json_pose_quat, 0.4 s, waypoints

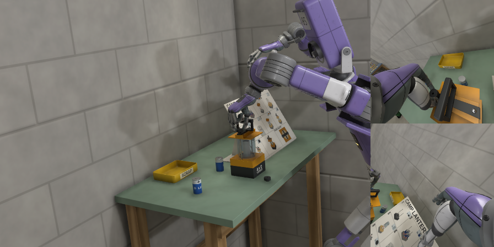R 321 -383 391, 34 0 -94, 94 0 34, 96, tips 15 -12 123, 21 106 124, 4 106 125, -13 107 122. L 468 -81 203, 0 -1 -100, -98 -20 0, 10, tips 15 -29 124, 15 -64 125, 7 -44 66, -10 -41 58. Base. Camera 593 1596 643, 5 -97 -23, -99 -3 -11
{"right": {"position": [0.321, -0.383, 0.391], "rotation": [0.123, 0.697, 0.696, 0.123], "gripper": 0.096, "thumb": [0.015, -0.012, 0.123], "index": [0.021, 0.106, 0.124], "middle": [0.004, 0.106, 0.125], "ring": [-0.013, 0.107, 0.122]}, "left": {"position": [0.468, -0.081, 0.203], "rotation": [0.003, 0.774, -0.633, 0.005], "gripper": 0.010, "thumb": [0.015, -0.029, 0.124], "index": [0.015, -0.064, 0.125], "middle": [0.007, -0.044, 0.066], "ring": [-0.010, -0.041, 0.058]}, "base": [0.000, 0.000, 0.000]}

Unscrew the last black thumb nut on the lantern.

{"right": {"position": [0.321, -0.382, 0.391], "rotation": [0.123, 0.696, 0.696, 0.124]}, "left": {"position": [0.468, -0.081, 0.204], "rotation": [0.001, 0.739, -0.674, 0.003], "gripper": 0.013, "thumb": [0.015, -0.026, 0.124], "index": [0.015, -0.065, 0.125], "middle": [0.006, -0.044, 0.066], "ring": [-0.010, -0.040, 0.058]}}
